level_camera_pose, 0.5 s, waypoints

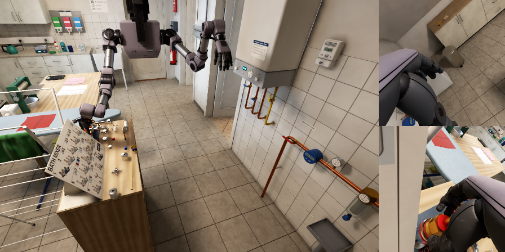R -672 722 972, 0 100 0, -75 0 66, 43, tips 15 18 124, 23 75 125, 5 76 125, -11 40 66, -27 38 59. L 184 301 1088, 0 100 0, -25 0 97, 96, tips 15 12 123, 26 -105 124, 5 -106 125, -16 -106 122, -40 -102 103. Base. Camera 831, 1 57 82, 100 -3 0
R332681493500600500425500566043t500500500i500500500m500500500r500500500l500500500 L546575522500600500475500597096t500500500i500500500m500500500r500500500l500500500 B500500500

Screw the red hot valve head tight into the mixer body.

R332681493500600500400500503043t500499500i500499500
